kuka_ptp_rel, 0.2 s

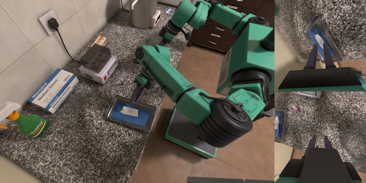R joints 91 26 -74 115 78 -90 79, 464 44 972, 33 23 -91, 20 -96 -17, 28. L joints -42 123 48 103 -97 91 12, 455 320 935, 21 46 -86, -35 -79 -50, 20. Torso joints 653. Camera 323 575 1485, 22 -47 -86, -91 -42 0

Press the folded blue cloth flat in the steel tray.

L: PTP_REL {A1 0.32, A2 0.06, A3 0.10, A4 0.16, A5 0.25, A6 0.34, A7 0.05}
